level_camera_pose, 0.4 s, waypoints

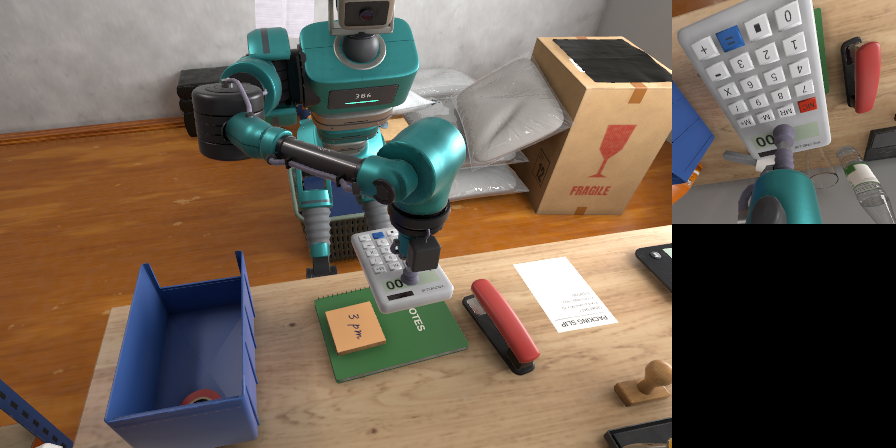R 90 422 356, 1 100 -5, 98 -1 19, 0. Camera 574, -1 67 74, 100 2 0
R522605339501600495598499519000

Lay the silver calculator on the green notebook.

R532627341502600495598499520000
